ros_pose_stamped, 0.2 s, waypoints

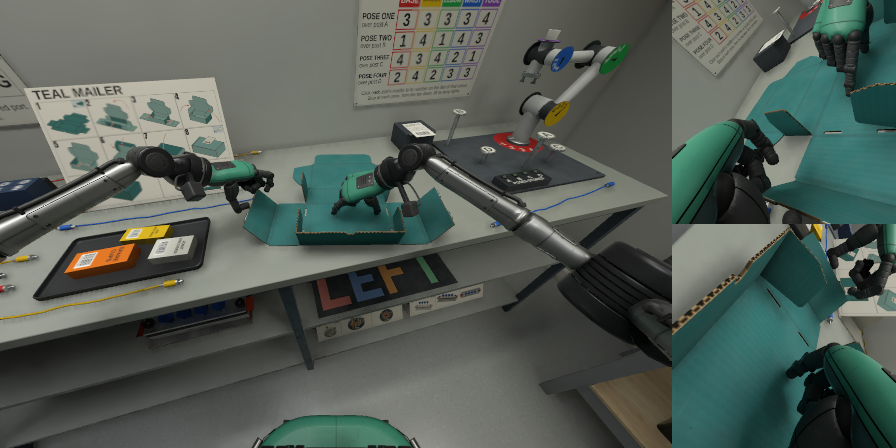R 600 -46 14, 33 2 -95, 0 100 3, 71, tips 14 -15 121, 15 100 125, 6 43 74, -10 40 65, -21 39 59. L 591 194 61, 19 -18 -96, -67 70 -26, 29, tips 17 -16 107, 16 -79 107, 6 -43 75, -9 -40 65, -22 -39 59. Base. Head 0 36. Camera 157 1 415, 70 0 -71, 0 -100 0
right_pose: {position: {x: 0.6005, y: -0.0458, z: 0.0138}, orientation: {x: 0.003, y: 0.986, z: 0.012, w: 0.165}}
right_gripper: {position: 0.0713}
right_thumb: {thumb_x: 0.0141, thumb_y: -0.0146, thumb_z: 0.1211}
right_index: {index_x: 0.0154, index_y: 0.1000, index_z: 0.1251}
right_middle: {middle_x: 0.0062, middle_y: 0.0433, middle_z: 0.0744}
right_ring: {ring_x: -0.0096, ring_y: 0.0396, ring_z: 0.0655}
right_little: {little_x: -0.0213, little_y: 0.0391, little_z: 0.0593}
left_pose: {position: {x: 0.5907, y: 0.1937, z: 0.0609}, orientation: {x: -0.369, y: 0.920, z: -0.121, w: 0.053}}
left_gripper: {position: 0.0293}
left_thumb: {thumb_x: 0.0167, thumb_y: -0.0165, thumb_z: 0.1067}
left_index: {index_x: 0.0161, index_y: -0.0786, index_z: 0.1073}
left_middle: {middle_x: 0.0062, middle_y: -0.0430, middle_z: 0.0747}
left_ring: {ring_x: -0.0095, ring_y: -0.0398, ring_z: 0.0655}
left_little: {little_x: -0.0216, little_y: -0.0394, little_z: 0.0592}
base: {forward: 0.0000, left: 0.0000, turn_left: 0.000}
head: {pan: 0.000, tilt: 0.622}

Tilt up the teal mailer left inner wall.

right_pose: {position: {x: 0.5995, y: -0.0472, z: -0.0066}, orientation: {x: -0.003, y: 0.988, z: 0.004, w: 0.154}}
right_gripper: {position: 0.0566}
right_thumb: {thumb_x: 0.0183, thumb_y: -0.0079, thumb_z: 0.1230}
right_index: {index_x: 0.0213, index_y: 0.0914, index_z: 0.1273}
right_middle: {middle_x: 0.0062, middle_y: 0.0431, middle_z: 0.0742}
right_little: {little_x: -0.0212, little_y: 0.0393, little_z: 0.0591}
left_pose: {position: {x: 0.5924, y: 0.1635, z: 0.0630}, orientation: {x: -0.335, y: 0.926, z: -0.165, w: 0.060}}
left_gripper: {position: 0.0274}
left_thumb: {thumb_x: 0.0218, thumb_y: -0.0180, thumb_z: 0.1053}
left_index: {index_x: 0.0158, index_y: -0.0782, index_z: 0.1072}
left_middle: {middle_x: 0.0062, middle_y: -0.0430, middle_z: 0.0744}
left_ring: {ring_x: -0.0095, ring_y: -0.0399, ring_z: 0.0649}
left_little: {little_x: -0.0214, little_y: -0.0393, little_z: 0.0588}
base: {forward: 0.0000, left: -0.0001, turn_left: -0.001}
